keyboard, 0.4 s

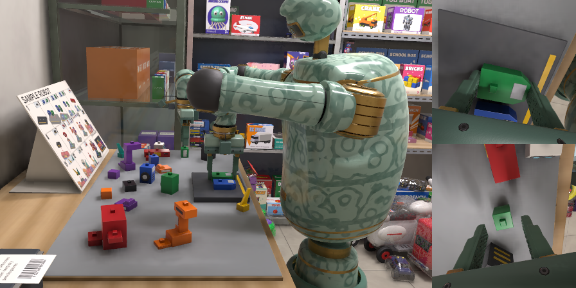R -98 343 1354, 0 100 0, -19 0 98, 47. L 35 375 1076, 0 100 0, 100 0 9, 62. Base. Camera 416, 1 25 97, 100 -5 0

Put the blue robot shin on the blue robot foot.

L> d1 w1 z14
